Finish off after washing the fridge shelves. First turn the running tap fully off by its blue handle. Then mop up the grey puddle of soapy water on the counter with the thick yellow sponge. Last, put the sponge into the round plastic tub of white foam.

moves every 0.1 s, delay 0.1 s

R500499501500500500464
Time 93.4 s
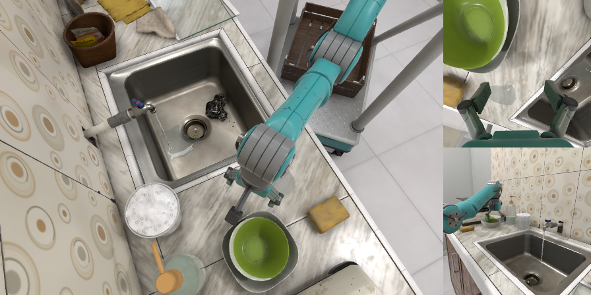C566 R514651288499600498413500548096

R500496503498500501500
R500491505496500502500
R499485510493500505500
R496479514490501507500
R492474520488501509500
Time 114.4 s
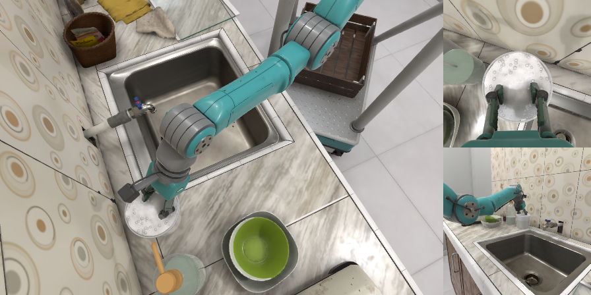C566 R459644277459581458428500569042

hold
hold
R501498501499500500521
hold
hold
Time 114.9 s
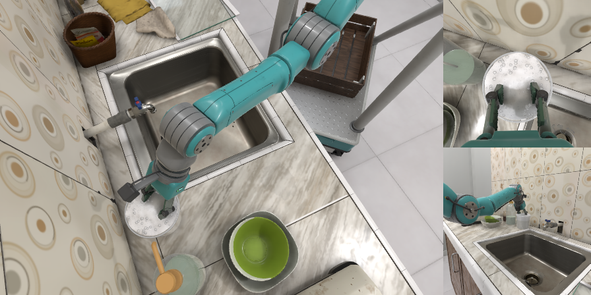C566 R459644277459581457428501569042

hold
hold
hold
hold
hold
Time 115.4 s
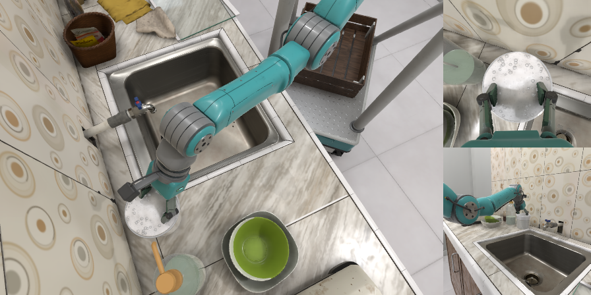C566 R459644277459581457428501569063

R501495500
R501488500
R501479501
R501471502
R506465507
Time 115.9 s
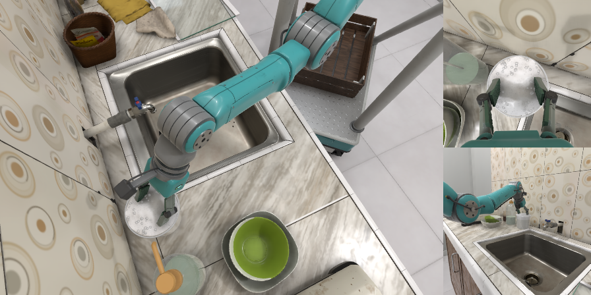C566 R460637277459581457428501569063

R514461516
R521465523501500500533
R524471526
R522479524
R517486518
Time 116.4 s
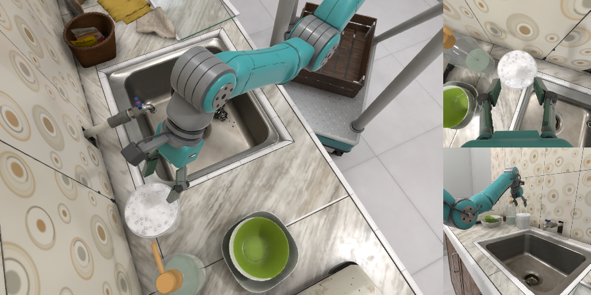C566 R470620288459581458428500569063

R510491511
R505496505
hold
hold
hold
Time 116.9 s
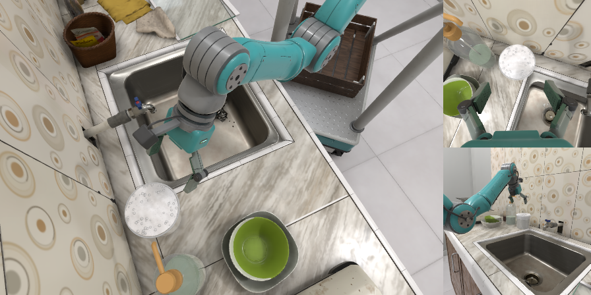C566 R472618290459581458428500569096

hold
hold
hold
hold
hold
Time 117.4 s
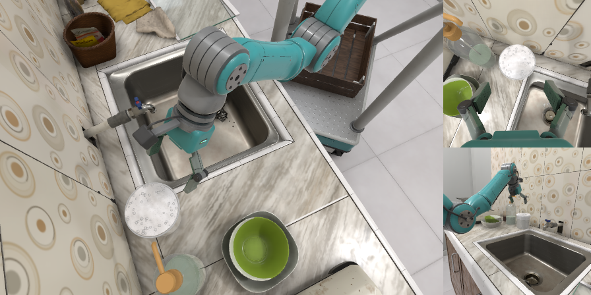C566 R472618290459581458428500569096

hold
hold
hold
hold
hold
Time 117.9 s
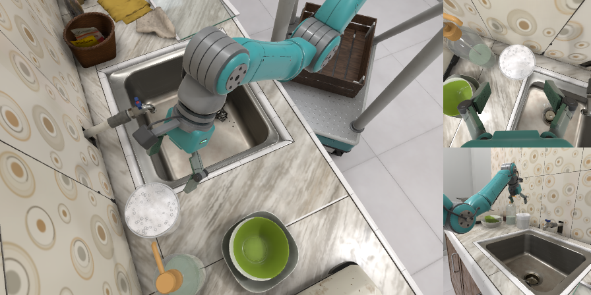C566 R472618290459581458428500569096

hold
hold
hold
hold
hold
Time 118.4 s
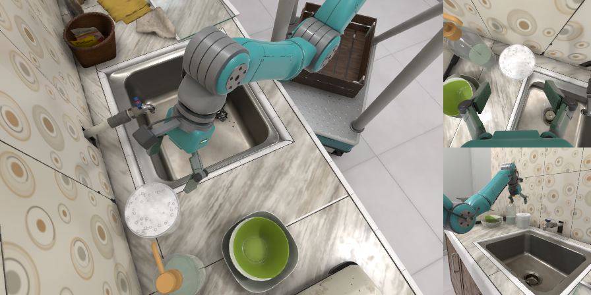C566 R472618290459581458428500569096

hold
hold
hold
hold
hold
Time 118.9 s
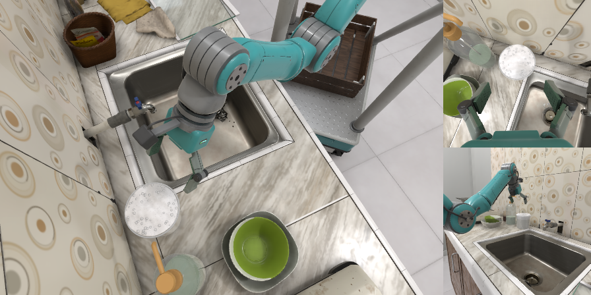C566 R472618290459581458428500569096

hold
hold
hold
hold
hold
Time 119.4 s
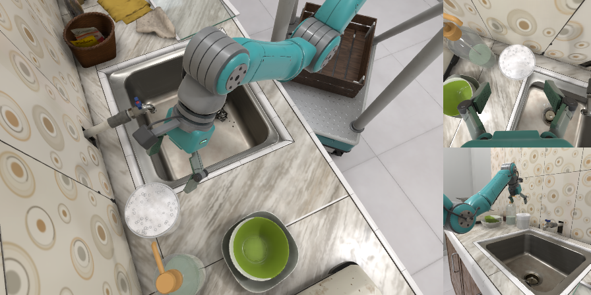C566 R472618290459581458428500569096

done
